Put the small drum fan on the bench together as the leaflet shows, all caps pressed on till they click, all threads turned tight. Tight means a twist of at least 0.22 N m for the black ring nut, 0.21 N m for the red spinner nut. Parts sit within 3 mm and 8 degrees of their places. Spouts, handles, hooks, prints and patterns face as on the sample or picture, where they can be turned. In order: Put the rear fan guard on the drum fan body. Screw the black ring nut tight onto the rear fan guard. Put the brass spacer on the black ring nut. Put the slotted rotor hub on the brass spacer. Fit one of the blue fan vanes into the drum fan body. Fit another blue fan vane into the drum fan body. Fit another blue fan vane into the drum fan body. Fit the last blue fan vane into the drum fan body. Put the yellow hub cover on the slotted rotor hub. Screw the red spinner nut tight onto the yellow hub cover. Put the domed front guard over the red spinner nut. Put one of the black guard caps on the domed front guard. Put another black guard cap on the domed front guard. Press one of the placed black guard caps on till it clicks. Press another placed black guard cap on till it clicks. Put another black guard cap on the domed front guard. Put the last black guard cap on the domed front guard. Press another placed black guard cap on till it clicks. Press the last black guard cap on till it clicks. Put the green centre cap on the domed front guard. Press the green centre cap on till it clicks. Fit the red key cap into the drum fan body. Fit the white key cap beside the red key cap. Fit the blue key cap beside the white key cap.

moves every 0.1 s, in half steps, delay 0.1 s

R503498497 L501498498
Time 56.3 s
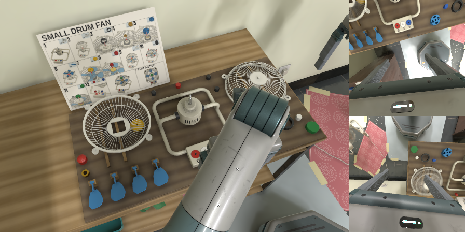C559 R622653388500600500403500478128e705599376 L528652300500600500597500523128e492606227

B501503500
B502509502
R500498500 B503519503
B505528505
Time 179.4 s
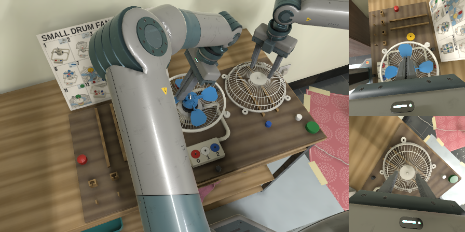C559 R574685408500600500576501435064e652611374 L497671370457589485467500594002e479570320

L497504495500500494500e489502499
L495506495502500491500
L495506495501500489500
L497510497
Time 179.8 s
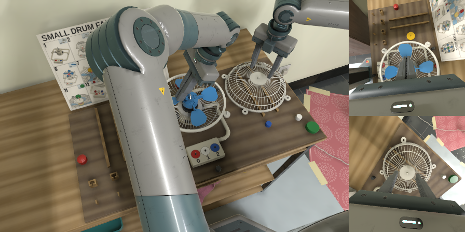C559 R574685408500600500576501435064e652611374 L497672369459590486467500594002e478570320

L497514497
hold
hold
hold
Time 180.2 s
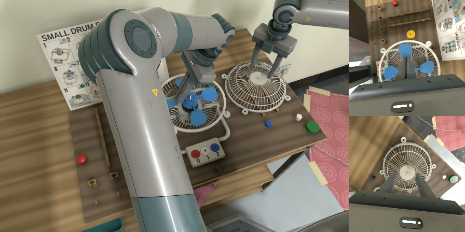C559 R574685408500600500576500435064e652611374 L496674369462592486467501594002e476571320

hold
hold
L500498498
hold
L499498496
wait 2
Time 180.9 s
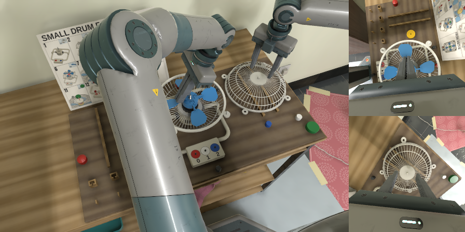C559 R574685408500600500576501435064e652611374 L497674369462592486467501594002e476571320

hold
L498506499
L498512499
L500516498
L500514498
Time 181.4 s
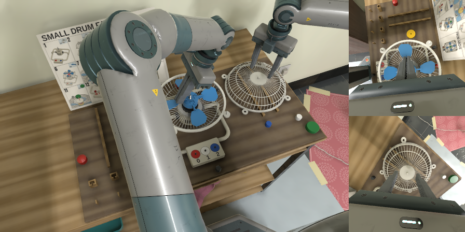C559 R574685408500600500576501435064e652611374 L496676369462592486467501594002e475572320

L499510496
hold
hold
hold
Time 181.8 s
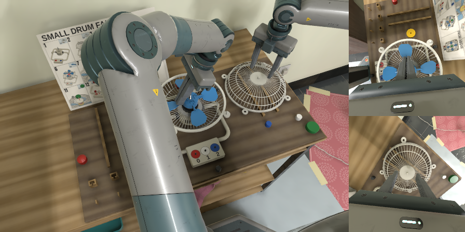C559 R574685408500600500576501435064e652611374 L497678369462592486467501594002e475573321

hold
L498498499500500500513
hold
hold
hold
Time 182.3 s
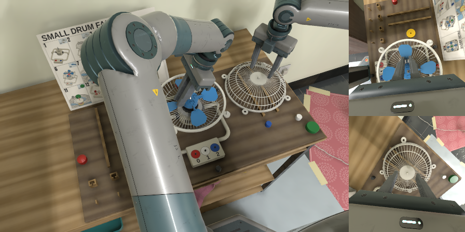C559 R574685408500600500576501435064e652611374 L496678369462592486467501594015e475573321

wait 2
L499496496
L499482496
L495466497
L474450496501504496500
L447444493501508489500
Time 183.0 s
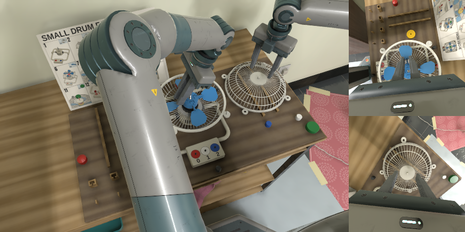C559 R574685408500600500576500435064e652611374 L496674369462592486467501594015e475572320

L406458488501514481500e395486442
L377482486502518475500e364510433
L370524485501522471500e337558434
L379560487502524468500e328604440
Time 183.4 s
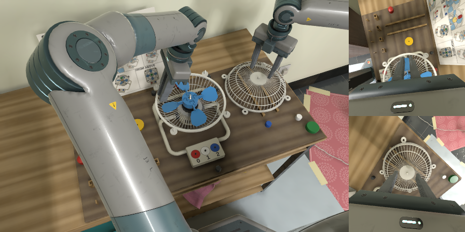C559 R574685408500600500576501435064e652611374 L480668367472596490475503597015e459568310

L402598489505524470500e350626451
L419620491507524471500e382620457
L442624492506522474500e415606466
L455616495507520478500e437592472
